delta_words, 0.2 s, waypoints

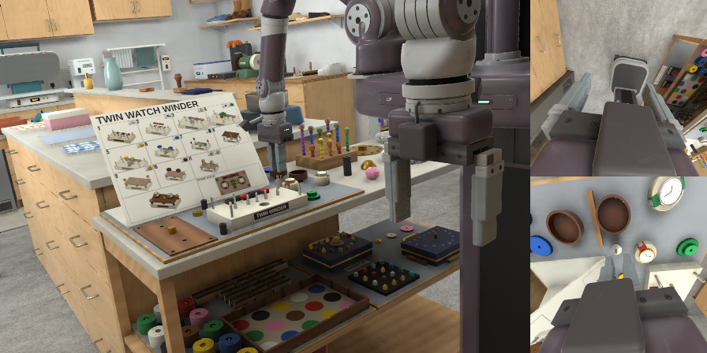R 2 330 1302, 0 100 0, 65 0 -76, 18. L 171 205 499, 0 100 0, -60 0 80, 94. Base. Camera 401, -3 26 96, 99 10 0

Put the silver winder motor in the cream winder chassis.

R right 6 down 5 away 10 tipaway 0 L right 0 B500500500
